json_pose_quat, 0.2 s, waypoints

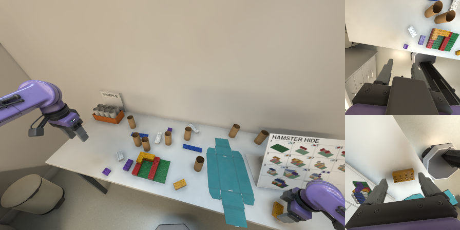R 231 -499 51, 0 0 -100, -75 66 0, 83. L 458 387 306, 0 0 -100, -27 -96 0, 51. Base. Camera 133 -2 717, 74 -2 -68, -3 -100 0
{"right": {"position": [0.231, -0.499, 0.051], "rotation": [0.001, -0.411, 0.912, 0.001], "gripper": 0.083}, "left": {"position": [0.458, 0.387, 0.306], "rotation": [0.001, 0.990, -0.138, -0.002], "gripper": 0.051}, "base": [0.000, 0.000, 0.000]}

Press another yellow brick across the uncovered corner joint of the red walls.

{"right": {"position": [0.227, -0.499, 0.029], "rotation": [0.001, -0.410, 0.912, 0.001]}}
